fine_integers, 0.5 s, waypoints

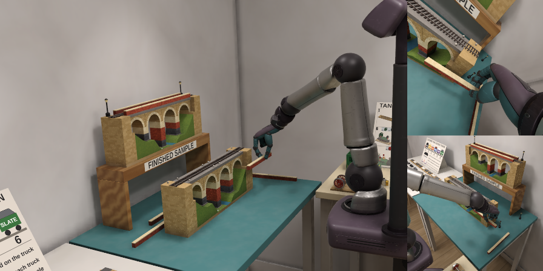R 475 -194 130, 1 1 -100, 100 -7 1, 7, tips 15 37 125, 23 59 125, 6 58 126, -10 41 57, -22 41 52. Camera -161 1477 643, 46 -86 -23, -88 -46 -6
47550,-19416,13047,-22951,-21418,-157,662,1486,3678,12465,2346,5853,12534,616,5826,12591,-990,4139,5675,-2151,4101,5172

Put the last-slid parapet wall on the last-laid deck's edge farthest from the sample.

51269,-12599,20461,-22713,-21484,-246,0,1685,5820,11619,2181,4870,12170,551,4745,12106,-1008,4353,5543,-2160,4221,5053
